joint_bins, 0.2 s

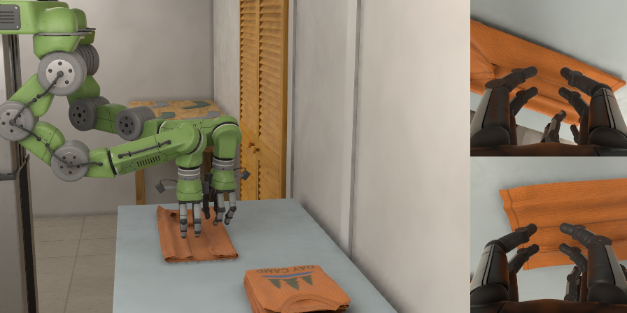R joints 1 -46 83 68 135 132 44, 397 -189 844, 0 6 -100, 4 100 6, 33, tips 18 -24 147, 18 24 147, -18 25 146, -18 -24 146. L joints -37 19 53 24 133 129 -79, 483 -106 850, -9 7 -99, 34 -94 -10, 33, tips 18 25 147, 18 -25 147, -18 -25 147, -18 25 147. Torso joints 694. Base. Camera 249 -1952 1425, 15 97 -21, 99 -15 0

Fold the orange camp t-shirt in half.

127 125 127 131 132 124 120 66 128 128 128 128 128 128 128 127 128 128 128 128 125 147 109 123 134 117 129 66 128 128 128 128 128 128 128 128 128 128 128 128 128 128 128 128
